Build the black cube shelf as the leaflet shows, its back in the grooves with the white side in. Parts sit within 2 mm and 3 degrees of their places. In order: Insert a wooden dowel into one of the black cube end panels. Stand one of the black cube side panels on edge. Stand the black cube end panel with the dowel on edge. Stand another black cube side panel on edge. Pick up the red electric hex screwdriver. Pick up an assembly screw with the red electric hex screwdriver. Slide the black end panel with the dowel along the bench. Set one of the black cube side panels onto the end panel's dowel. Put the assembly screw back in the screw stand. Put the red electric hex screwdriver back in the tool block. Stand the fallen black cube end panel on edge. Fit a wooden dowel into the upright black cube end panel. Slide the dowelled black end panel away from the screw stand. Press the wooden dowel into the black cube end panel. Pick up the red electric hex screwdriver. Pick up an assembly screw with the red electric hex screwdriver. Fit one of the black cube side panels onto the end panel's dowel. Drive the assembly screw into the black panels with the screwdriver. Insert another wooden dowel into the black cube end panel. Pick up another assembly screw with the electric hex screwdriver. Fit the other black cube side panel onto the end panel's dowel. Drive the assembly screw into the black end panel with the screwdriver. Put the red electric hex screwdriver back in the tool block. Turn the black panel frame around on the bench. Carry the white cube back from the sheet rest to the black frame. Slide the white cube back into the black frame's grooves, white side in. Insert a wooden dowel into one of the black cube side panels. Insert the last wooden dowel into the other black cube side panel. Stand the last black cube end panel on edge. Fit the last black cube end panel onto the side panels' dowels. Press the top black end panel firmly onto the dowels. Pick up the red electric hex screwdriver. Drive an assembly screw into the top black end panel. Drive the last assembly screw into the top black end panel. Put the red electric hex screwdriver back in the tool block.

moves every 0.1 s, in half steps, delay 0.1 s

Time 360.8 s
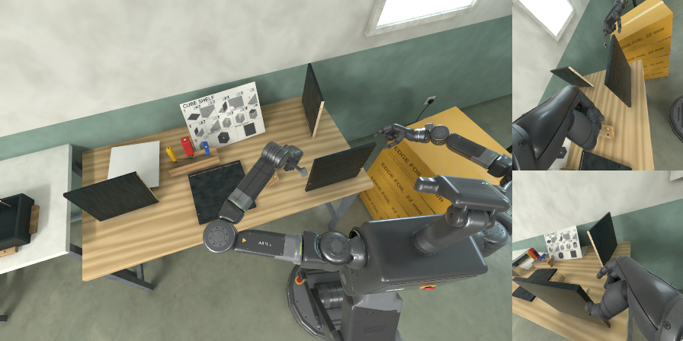C560 R639748435422557475469499595035t515512624i515581625m507543574r490540566l479539559e727710361 L533731387500600500437500423000t521456580i517452625m506456574r490460567l478461559e472701308

R484400500518494487500
R472426500528492481500
R463454501535492479500
R462468503536492478500
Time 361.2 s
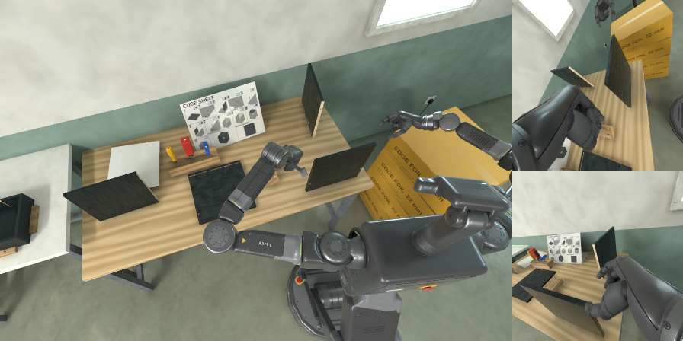C560 R636731435428567481465489593035t515512624i515581625m507543574r490540566l479539559e728700360 L533731387500600500437500423000t521456580i517452625m506456574r490460567l478461559e472701309

R462478500536492478500
R462480500536492478500e484460513
R463482498535492479500e480456515
R462480500536492478500e477452515
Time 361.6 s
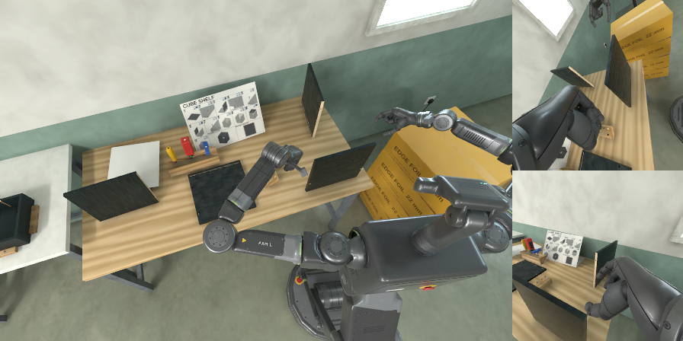C560 R630728436440580495457473586035t515512624i515581625m507543574r490540566l479539559e725694363 L533731387500600500437500423000t521456580i517452625m506456574r490460567l478461559e472701309

R463482498536492478500
R463482498536492478500
R463484498535492479500
R463482498536492478500
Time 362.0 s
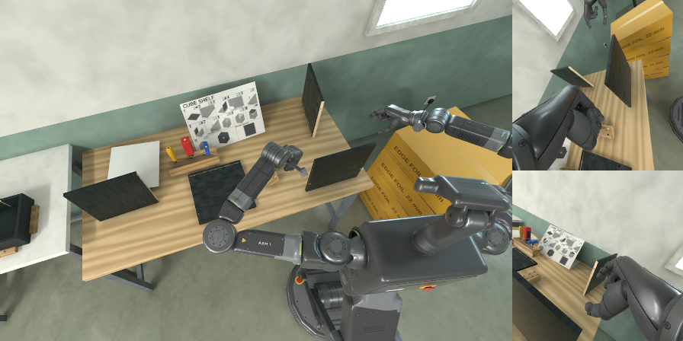C560 R623725437451587510449462578035t515512624i515581625m507543574r490540566l479539559e721685366 L532731387500600500437500423000t521456580i517452625m506456574r490460567l478461559e472700308

R463484498536492478500
R464484500534492476500
R463484501534492476500
R463484501536492478500
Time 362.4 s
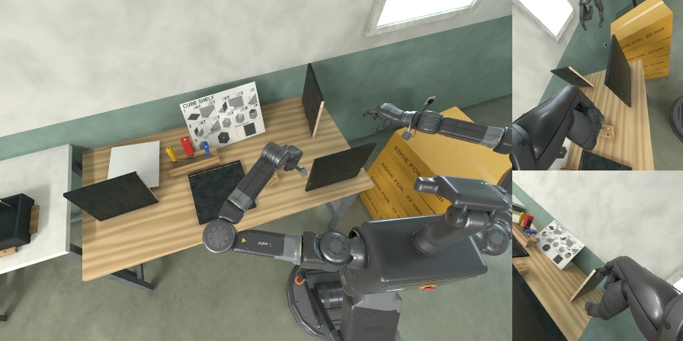C560 R616722437463589528439454565035t515512624i515581625m507543574r490540566l479539559e716680369 L532731387500600500437500423000t521456580i517452625m506456574r490460567l478461559e472700308

R463486498536492478500
R466486498535492479500
R463484498536492478500
R464484500536492478500
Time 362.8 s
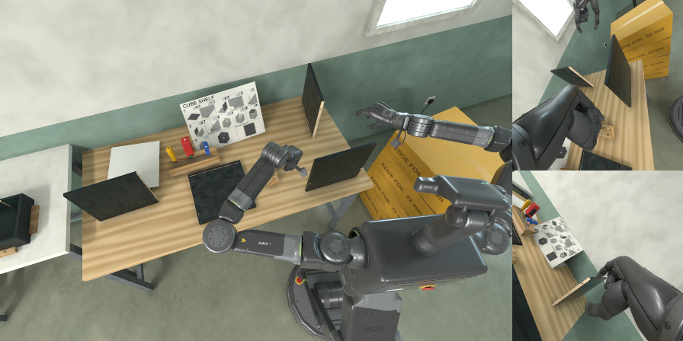C560 R609719438475584549427451548035t515512624i515581625m507543574r490540566l479539559e711682373 L532731387500600500437500423000t521456580i517452625m506456574r490460567l478461559e472700308

R463486498536492478500
R466486498536492478500
R466488498535492479500
R467488499535492479500e469492516
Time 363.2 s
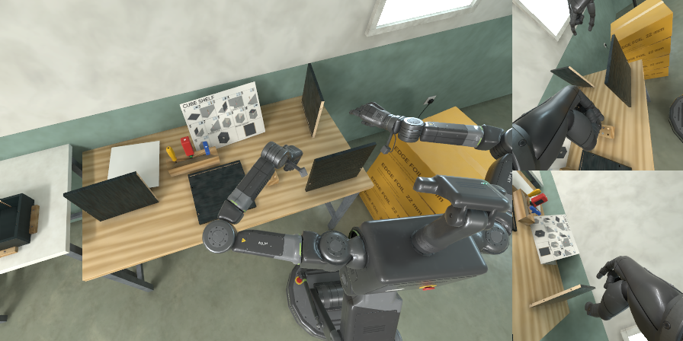C560 R602716439484573567418453532035t515512624i515581625m507543574r490540566l479539559e705682377 L532731387500600500437500423000t521456580i517452625m506456574r490460567l478461559e472700308

R466488501536492478500
R466488501536492478500
R464490500536492478500
R467488499536492478500
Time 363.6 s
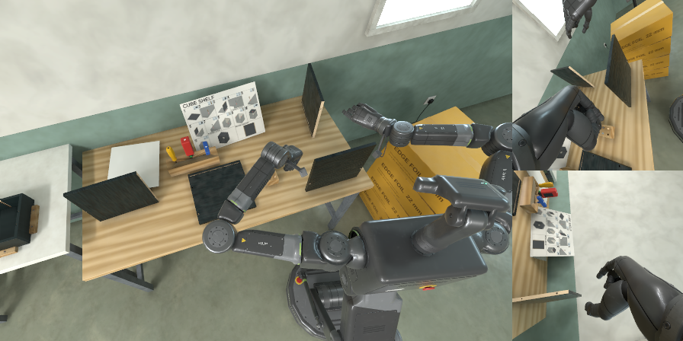C560 R595714440490557581410460517035t515512624i515581625m507543574r490540566l479539559e699681380 L532731387500600500437500423000t521456580i517452625m506456574r490460567l478461559e472700308

R467488499535492479500
R469488500535492479500
R469490500535492479500
R468488502536492478500
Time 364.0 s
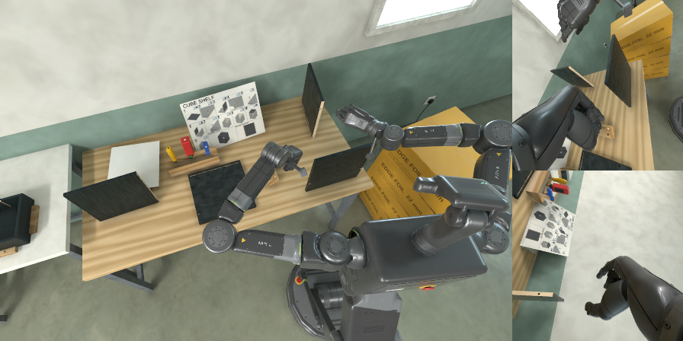C560 R589712441492541591405469505035t515512624i515581625m507543574r490540566l479539559e692681383 L532731387500600500437500423000t521456580i517452625m506456574r490460567l478461559e472700309

R468488502534492476500e464492510
R468488502534492476500e462488508
R469488500536492478500e464488507
R469490500535492479500
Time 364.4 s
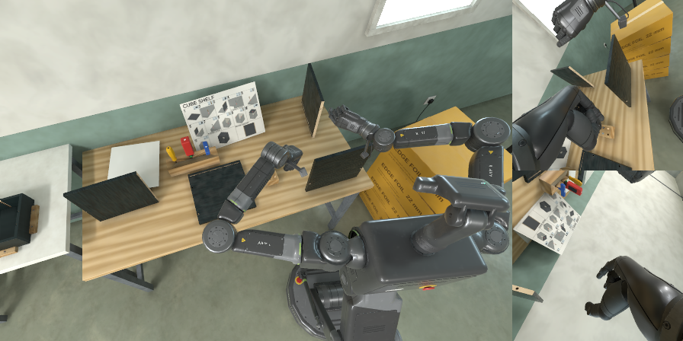C560 R581709442491517598401487493035t515512624i515581625m507543574r490540566l479539559e685680385 L532731387500600500437500423000t521456580i517452625m506456574r490460567l478461559e472700309

R476492501529492483500
R482492501521494486500
hold
hold
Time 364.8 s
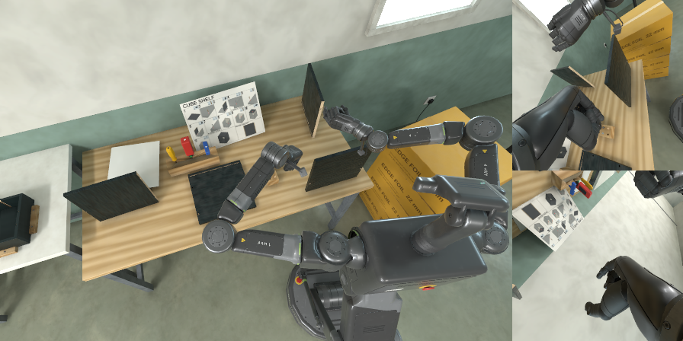C560 R576707442488500599401499488035t515512624i515581625m507543574r490540566l479539559e680679386 L532731387500600500437500423000t521456580i517452625m506456574r490460567l478461559e472700309

hold
hold
hold
R503498497
R504498495
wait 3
